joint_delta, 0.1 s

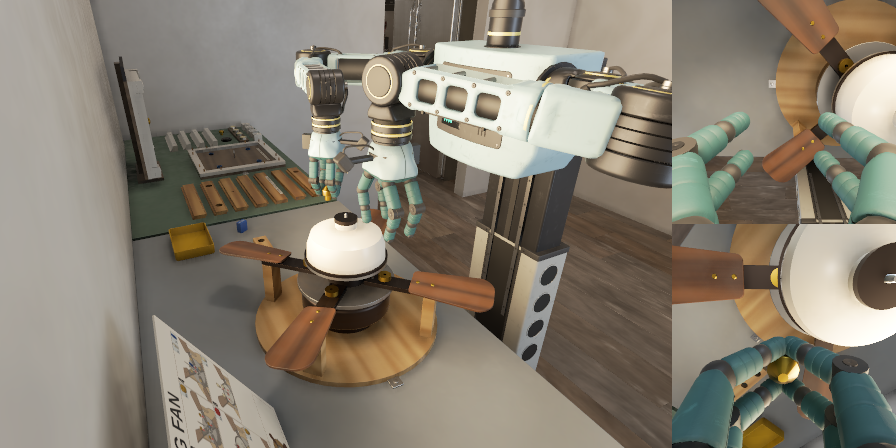R joints 90 46 -89 123 -89 90 -149, 383 -122 263, 0 1 -100, 70 72 1, 0, tips 19 -4 130, 19 6 131, -19 3 130, -19 -6 131. L joints 98 51 -87 119 -82 96 -22, 405 160 317, 0 1 -100, -1 -100 -1, 54, tips 19 35 131, 19 -35 131, -19 -35 131, -19 35 131. Torso joints 803. Base. Camera 746 686 631, -38 -80 -46, -90 43 -1

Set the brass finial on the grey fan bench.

R459633472544446464547501t499519489i500469478m500471480r500529481 L489372497465491480592501t500500500i500500499m500500499r500500499 B500500500
